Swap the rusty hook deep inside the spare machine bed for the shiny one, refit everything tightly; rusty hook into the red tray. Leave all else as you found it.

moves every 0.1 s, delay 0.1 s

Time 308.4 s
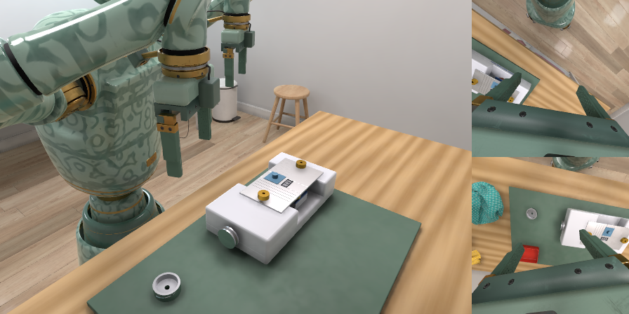C531 R486564364500600500527500596110e423534338 L502567468500600500528500596110e508516540

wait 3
Re499497500 Le500498500
Re498495500 L500501500e500497500
R499500500e498495500 Le501496500
Re498495500 Le501496500
Re497493500 Le500495500
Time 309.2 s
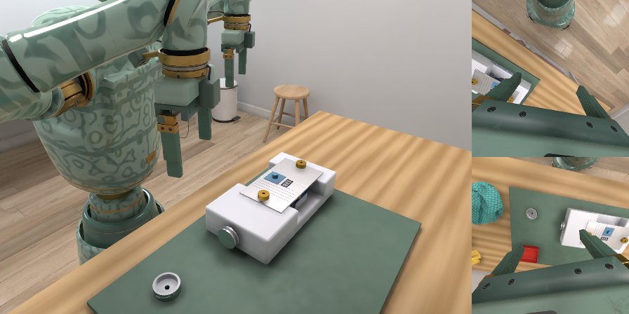C531 R486564364500600500527500596110e422532338 L503567468499600500528500596110e508514540

Re497492500 Le500495500
R500501500e497491500 Le500493500
R499500501e496489500 Le500493500
Re496488501 L499501501e500493500
Re496488501 Le499492500
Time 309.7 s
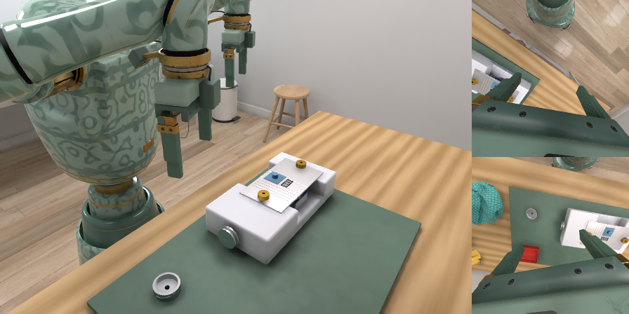C531 R486564364500600500527500596110e420526339 L502567468499600500528500596110e508510540

Re497488501 Le499492500
Re497488501 Le499493499
Re497489501 Le499493499
R499500500e497490501 Le499493499
Re497488501 Le499493499
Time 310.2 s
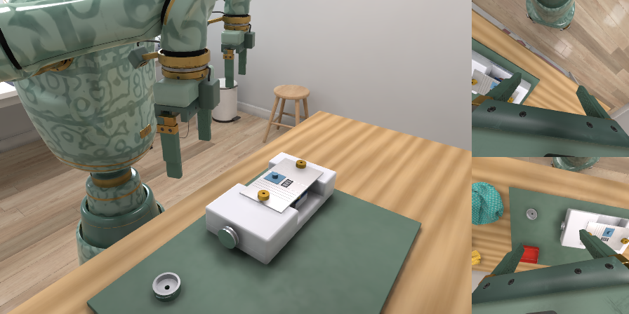C531 R486564364500600500527500596110e419520339 L503567468499600500528500596110e507506540

Re498487501 Le499493499
Re498488501 Le499493499
Re498489501 Le499493499
R499498500e498489501 Le499493499
Re498489502 L499499501e499495499
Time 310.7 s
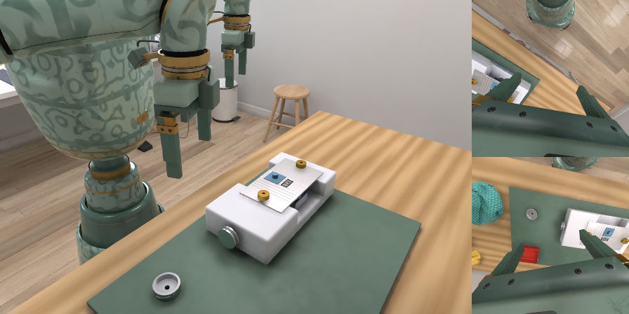C531 R486564364500600500527500596110e418513340 L503567468499600500528500596110e506502540

Re499488502 Le499495499
Re499489502 Le499494499
hold
Re500495501 Le500497500
R500499500e499496500 Le499497500
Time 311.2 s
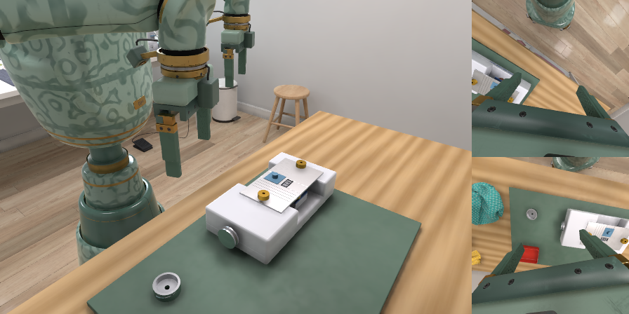C531 R486564364500600500527499596110e417509340 L502567468499600500528500596110e506500539

Re501496501
hold
hold
hold
hold
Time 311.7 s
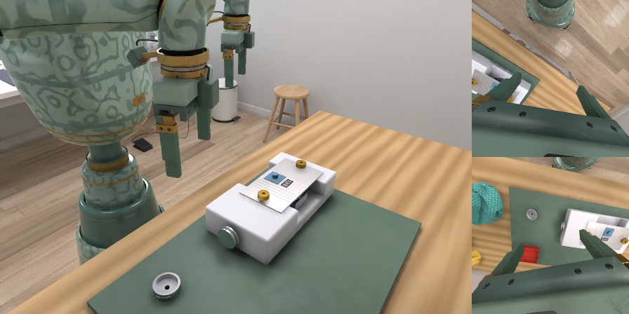C531 R486564364500600500527500596110e417508341 L502567468499600500528500596110e506499539

hold
R500502509500504500460 L501500499501515500460
R502506520500509500460 L503501498501531500460
R505510531500514500460 L506503496500543500460
R506513540500518500463 L507505495499551500463e503525497
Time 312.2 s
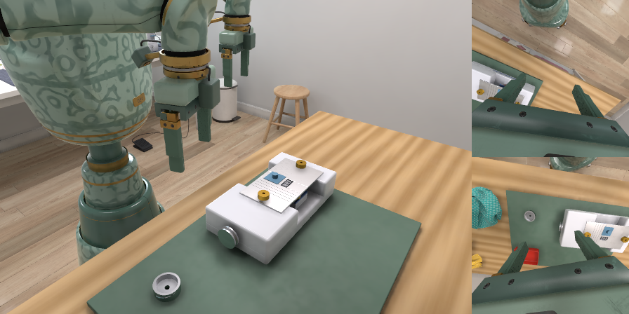C531 R487566369500600500536500593068e421508342 L503567467499600501556500583068e506503539

R506515544500519500500 L508506494500555500500e502527495
R506516545500519500500 L510507492500556500500
R506516545500520499500 L511507490500555500500
R506517545500520499500 L511509490500554500500
R506515544500520500500 L513509490500555500500
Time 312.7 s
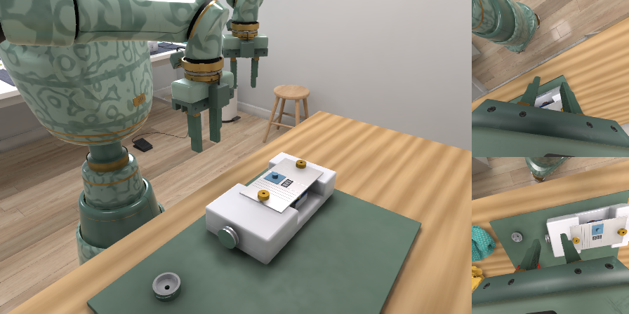C531 R490574391500600500564500577040e433508347 L508571463499600500600501505040e507514536

R505513540500519500500 L513510490500555500500e498526488
R504510531500515499500 L513510489500555500500e497526486
R503506520501511499500 L512509489500555500500e496524486
R501503510 L512508489500556499500
R500501503500502500500 L511508490500556499500
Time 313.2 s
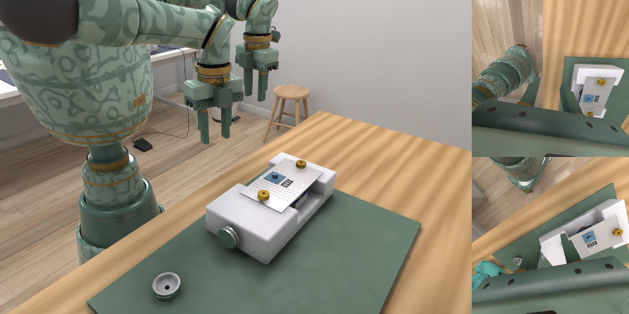C531 R493581409500600499584500554040e447509356 L515576457499600500555501417040e506527529

L510507492500555500500
L509507493500556500500
R499499500 L507505494500556500500
L506504495500554500500e493516489
L504503496500547500500e493515490
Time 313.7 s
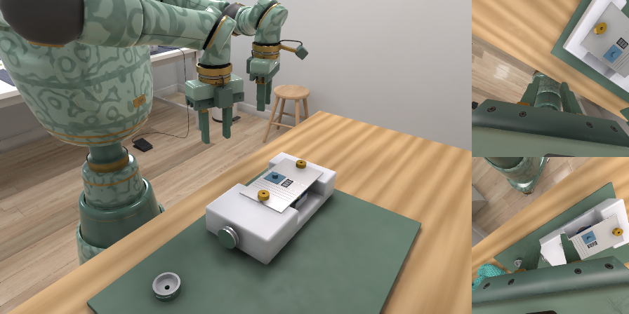C531 R493581410500600499585500552040e447509357 L521580452500600500447500415040e502539520

L503503497500537500500
L501501498500521500500
L500500500500507500500
hold
hold
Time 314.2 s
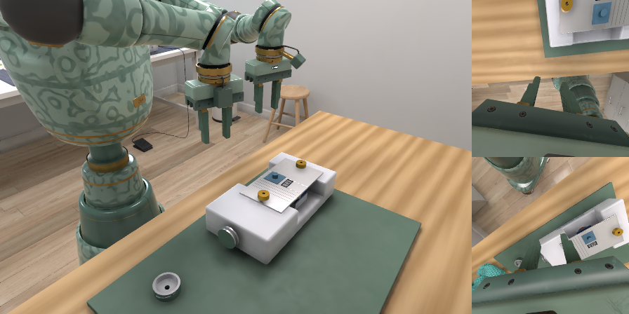C531 R493581410500600500585500552040e447509357 L523581451500600500415500448040e500541518

hold
hold
L499499500
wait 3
B502499499
B506498499
B510496498
B514494497
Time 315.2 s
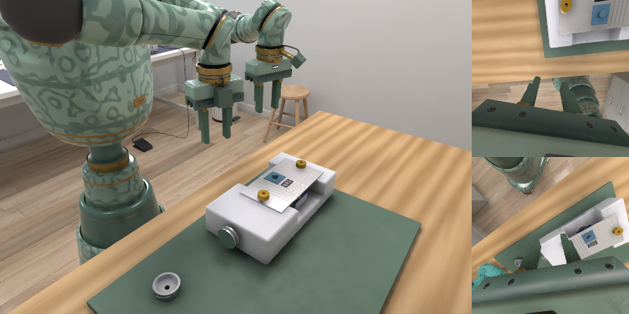C531 R494581409500600499585500552040e449509355 L524581450500600500415500448040e502541517

B517493496
B520492495
B522491494
L500499500 B523491494
B524491494
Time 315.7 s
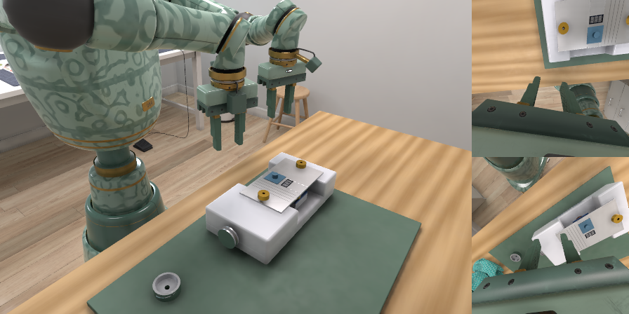C531 R501581401500600499586500551040e454509349 L531581442500600500414500449040e510541510

B524490495
B523490495
B521491495
B519493495
B517494496
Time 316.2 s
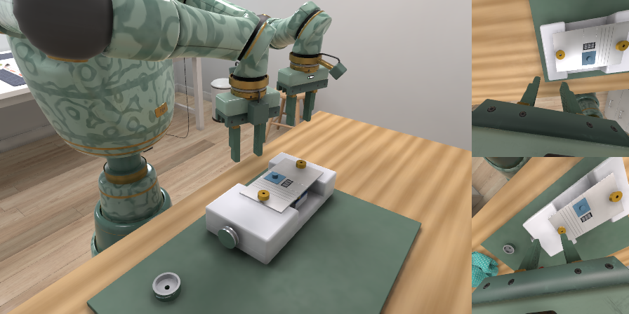C531 R511581390500600500587500549040e463509338 L542581429500600500413500451040e523541497

B513495497
B509496498
B505498499
hold
hold
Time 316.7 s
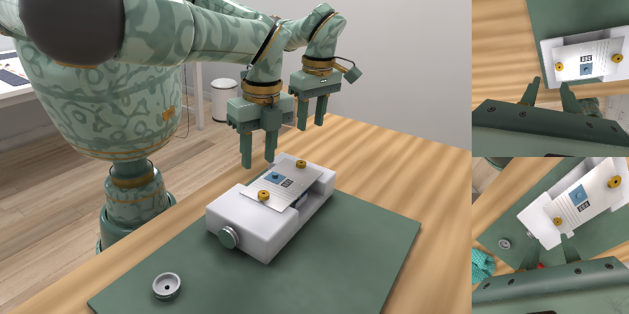C531 R515581385500600500588500548040e466509334 L546581425500600500412500452040e527541494

hold
hold
hold
R502508503500500500497 L497508498500509500497
R504517506 L495517495500520500500
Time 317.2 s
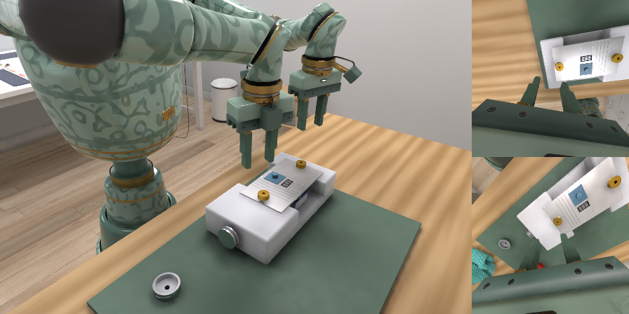C531 R514581385500600500588500548040e466509335 L546581425500600500412500452040e527541494

R506525508501499500500 L493526491499531501500
R507529508 L492530489499537501500
R506526507 L493525491499533500500
R504518506 L495517495499525500500
R502509504 L497509497499514500500
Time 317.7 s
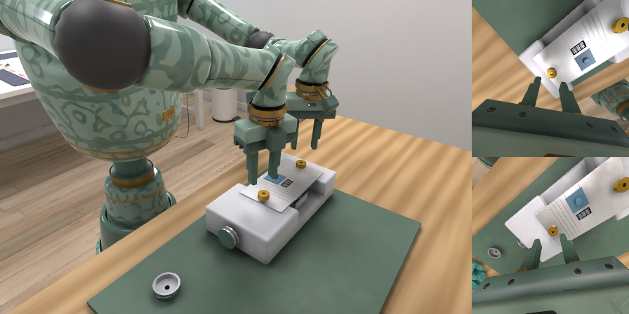C531 R518595390500600501587500549037e471519339 L543594420499600499400500508037e520552489

hold
hold
hold
hold
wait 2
R500510500 L500510500
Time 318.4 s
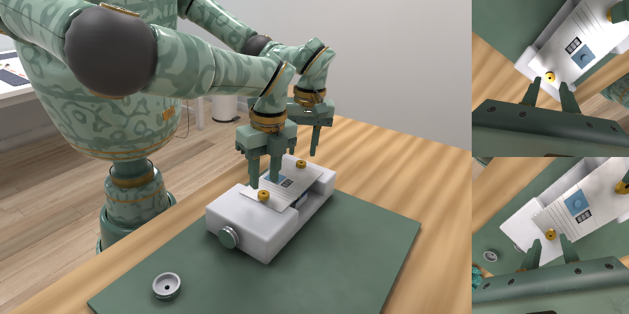C531 R518596390500600500587500549037e471519339 L542596420499600498401500515037e520553489

R500521500 L500521500
R500520500 L500520500
R500514500 L500513500
L499507500
R499501500
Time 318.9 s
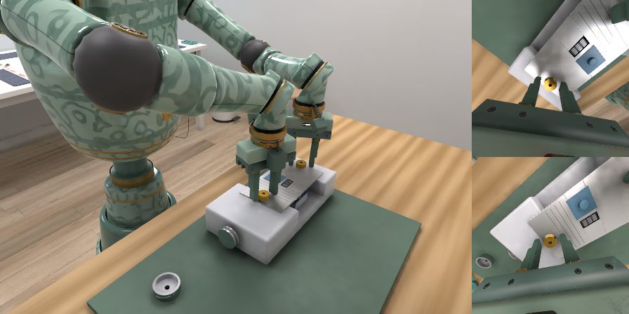C531 R519605390500600501587500549037e472524341 L542604419499600498401499515037e517556488

hold
R500500500
R500500500501500500474 L500499500500500500474
hold
hold
hold
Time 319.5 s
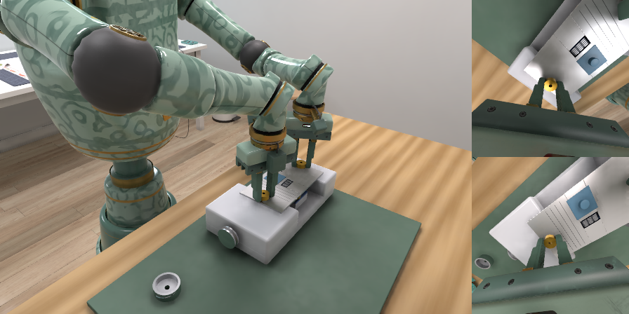C531 R519605390500600501587499549022e471525340 L543604419499600498401500515023e517556488

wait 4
R499499501
hold
hold
R499498501500478500500 L499499500500478500500
R499498501500456500500 L499499500500456500500
R499498501500447500500 L499499500500447500500e498503499
R499498501500448499500 L499499500500448500500
R499498501500447499500 L499499500500447500500
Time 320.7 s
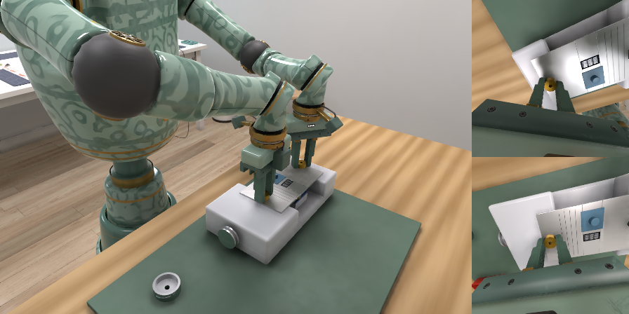C531 R519605390500600501543499590022e471527340 L542604419499600498411499455022e517557488

R499498501500448500500 L499499500500447500500
R499498501500447500500 L499499500500447500500
R499498500500447500500 L499499500500447500500
R499498500500447500500 L500499500500447500500
R499498500500447500500 L500499501501447500500
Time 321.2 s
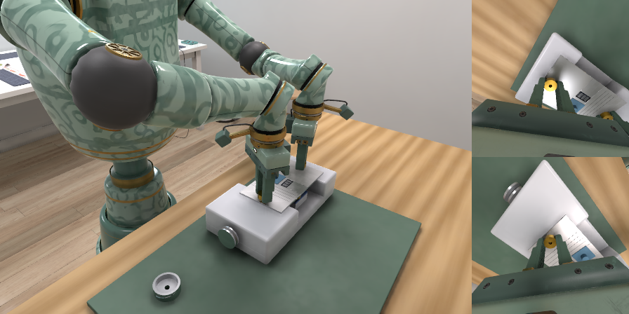C531 R519605390500600501448499585022e469530340 L542604419500600498489498401022e517557488

R499498500501447500500 L500499501501447500500
R499498500501447500500 L499499501500447500500e497502498
R499498500500448500500 L499499501500448500500
R499498500500448499500 L499499501500448500500
R499498500500447499500 L499499501500447500500
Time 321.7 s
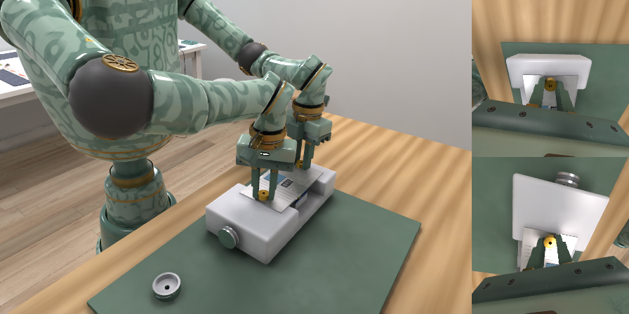C531 R519605390500600501401500513022e468532340 L542604419500600498570499429022e516558488

R499498500500448499500 L499499501500448500500
R499498500500447499500 L499499501500447501500
R499498500500447499500 L499499501500447501500
R499498500500447499500 L499499501500447500500
R500498500500447499500 L499499501500447500500
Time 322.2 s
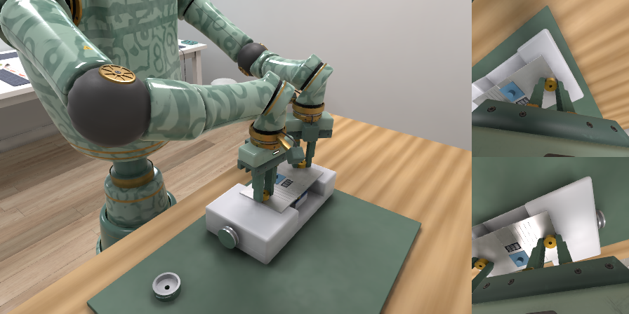C531 R519605390500600501443501418022e467536340 L543604419500600498596501529022e515558487

R500498500500447500500 L499499501500447501500
R500498500500447500500 L499499501500447501500
R500498500501448499500 L498499501500448500500e497504498
R500498500501451499500 L498499501500451500500
R499498500500469500500 L498499501500469500500
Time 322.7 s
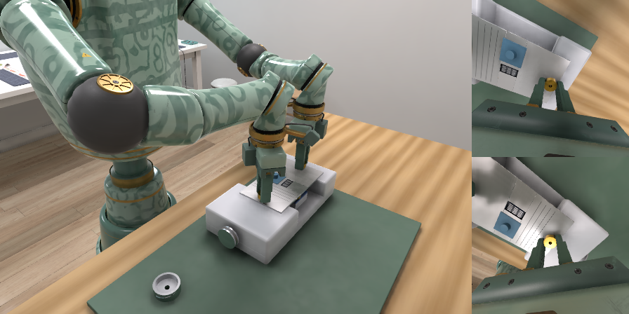C531 R519605390500600501537501407022e466538341 L543604419500600498528502596022e514559487

R500498501500489500500 L498499501500489501500
hold
L498499501500500500500
hold
hold
R499498501500500500512 L498499501500501500512
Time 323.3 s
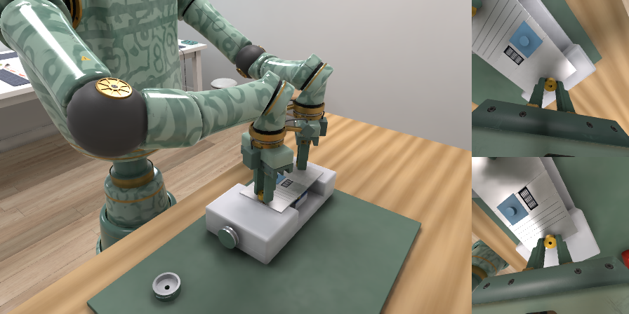C531 R519605390500600501553501415022e466539341 L543604419500600498509502600022e514559487

hold
hold
R500500500
R500500500500504500500 L500500500500504501500
R499500500500522500500 L500499500500522500500
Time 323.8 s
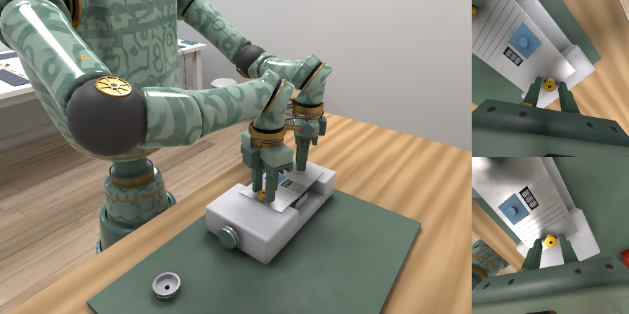C531 R519604390500600501553501415034e466538341 L542604419500600498510502599034e514559487

R499499500500541500500 L500499500500541500500
R500499500500550500500 L500500500500550500500
R500500500500552500500 L500500500500551500500
R500500500500552500500 L499499500500552500500
R499499501500551500500 L499499500500552500500
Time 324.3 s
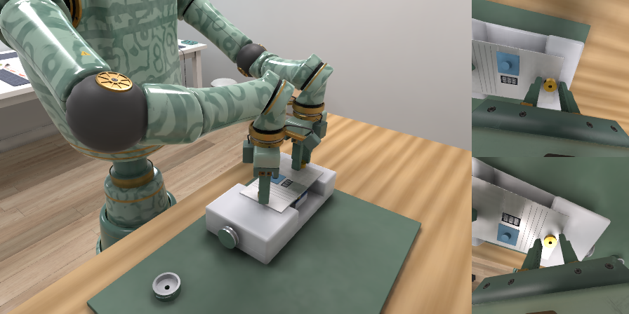C531 R519604390500600501475501403034e467536340 L542604419499600499579501562034e515558487

R499499501500552501500 L500499500500552500500
R499500500500553501500 L500499500500552500500
R500500500500552500500 L500499500500552500500
R500499500500551500500 L499500501500552500500e499502500
R499499500500552500500 L499500501499553500500
